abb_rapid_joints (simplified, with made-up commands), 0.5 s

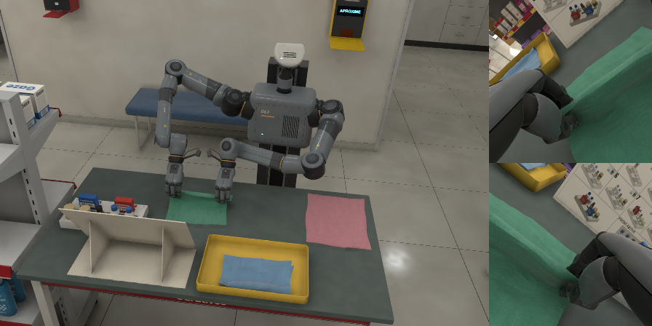R joints 64 121 -95 122 -97 20 -160, 424 -383 55, 1 0 -100, 100 6 1, 0, tips 17 35 123, 24 49 124, 6 49 125, -13 48 120. L joints 72 6 -84 103 34 -101 111, 407 -199 53, -1 0 -100, -100 -4 1, 0, tips 18 -45 120, 25 -58 124, 6 -56 124, -13 -52 121. Torso joints 592. Base. Camera 1846 94 1200, -83 -12 -55, -17 98 4
T_ROB_R: MoveAbsJ [63.8,120.7,-94.5,122.2,-97.2,19.9,-159.6], v10, fine, tool0;
T_ROB_R: g_MoveTo 0.0;
T_ROB_R: Set_thumb [16.6,34.8,123.3];
T_ROB_R: Set_index [23.6,48.6,124.2];
T_ROB_R: Set_middle [5.6,48.6,124.9];
T_ROB_R: Set_ring [-12.6,47.8,120.4];
T_ROB_L: MoveAbsJ [71.6,5.6,-83.9,102.9,34.1,-101.3,111.2], v10, fine, tool0;
T_ROB_L: g_MoveTo 0.0;
T_ROB_L: Set_thumb [17.5,-44.6,120.5];
T_ROB_L: Set_index [24.5,-58.4,124.3];
T_ROB_L: Set_middle [5.6,-56.0,123.8];
T_ROB_L: Set_ring [-13.0,-52.1,121.4];
Set_torso [592.3];
Set_base [0.0,0.0,0.0];

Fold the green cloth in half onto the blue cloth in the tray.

T_ROB_R: MoveAbsJ [66.6,121.7,-91.5,122.1,-90.9,25.1,-163.7], v80, fine, tool0;
T_ROB_R: Set_thumb [20.6,67.3,108.4];
T_ROB_R: Set_index [22.6,30.6,115.1];
T_ROB_R: Set_middle [5.6,38.5,119.5];
T_ROB_R: Set_ring [-12.7,47.9,121.3];
T_ROB_L: MoveAbsJ [80.5,9.7,-82.5,104.1,44.1,-98.1,111.9], v100, fine, tool0;
T_ROB_L: Set_thumb [20.7,-66.3,109.4];
T_ROB_L: Set_index [23.6,-40.9,117.0];
T_ROB_L: Set_middle [5.6,-49.0,120.2];
T_ROB_L: Set_ring [-13.2,-52.9,121.4];
Set_base [0.1,0.0,0.0];
